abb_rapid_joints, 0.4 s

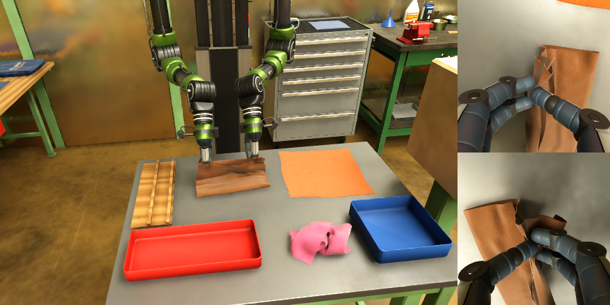R joints -28 -3 95 -16 -58 -153, 463 -46 921, -4 0 -100, -100 -9 4, 0, tips 0 -4 141, 12 6 144, -12 7 145. L joints -23 -10 103 -22 -61 -143, 432 109 922, -4 -1 -100, 99 16 -4, 0, tips 0 5 141, 12 -7 144, -12 -7 144. Torso joints 806. Base. Camera 1395 76 1560, -84 -4 -54, -3 100 -4
T_ROB_R: MoveAbsJ [-27.8,-2.9,95.2,-16.4,-57.9,-152.7], vmax, fine, tool0;
T_ROB_R: g_MoveTo 0.0;
T_ROB_R: Set_thumb [0.0,-4.2,141.0];
T_ROB_R: Set_index [11.5,6.0,144.3];
T_ROB_R: Set_middle [-11.5,7.3,144.7];
T_ROB_L: MoveAbsJ [-22.9,-10.3,102.6,-21.8,-60.6,-142.7], vmax, fine, tool0;
T_ROB_L: g_MoveTo 0.0;
T_ROB_L: Set_thumb [0.0,4.6,140.7];
T_ROB_L: Set_index [11.5,-7.3,143.7];
T_ROB_L: Set_middle [-11.5,-6.8,143.7];
Set_torso [805.6];
Set_base [0.0,0.0,0.0];

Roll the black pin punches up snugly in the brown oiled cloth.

T_ROB_R: MoveAbsJ [-27.1,-0.2,92.2,-17.1,-55.9,-152.9], vmax, fine, tool0;
T_ROB_R: Set_thumb [0.0,10.9,132.6];
T_ROB_R: Set_index [11.5,-7.5,137.8];
T_ROB_R: Set_middle [-11.5,-8.4,137.3];
T_ROB_L: MoveAbsJ [-21.0,-7.9,100.2,-21.9,-58.3,-144.0], vmax, fine, tool0;
T_ROB_L: Set_thumb [0.0,-10.3,132.5];
T_ROB_L: Set_index [11.5,4.8,138.3];
T_ROB_L: Set_middle [-11.5,6.1,137.6];
Set_base [-0.1,0.2,0.0];
